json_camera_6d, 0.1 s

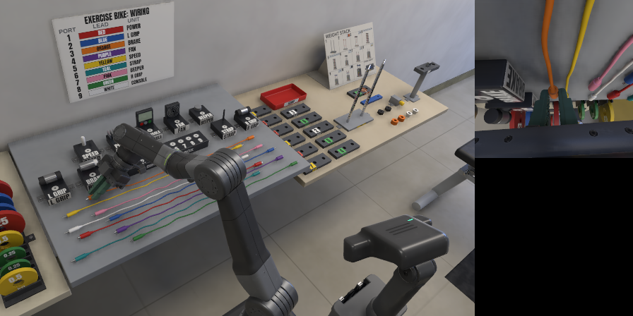R -455 114 1198, -67 74 8, 61 62 -49, 13. Base. Camera 974, 12 -73 -68
{"arm": {"position": [-0.455, 0.114, 1.198], "rotation": [0.414, 0.281, 0.866, 0.614, 0.615, -0.494], "gripper": 0.013}, "base": [0.000, 0.000, 0.000]}

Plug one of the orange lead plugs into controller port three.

{"arm": {"position": [-0.449, 0.093, 1.189], "rotation": [0.389, 0.112, 0.915, 0.683, 0.631, -0.368], "gripper": 0.000}, "base": [0.000, 0.000, -0.001]}
